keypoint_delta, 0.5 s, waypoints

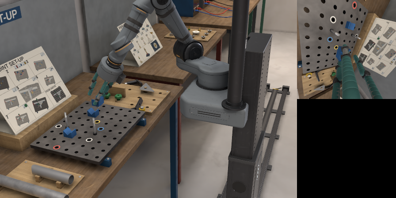R -258 725 1486, -46 86 22, -76 -26 -60, 52. Base. Camera 917, -2 45 89, 100 4 0

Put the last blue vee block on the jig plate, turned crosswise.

R500568500491497493508502505 B500500500
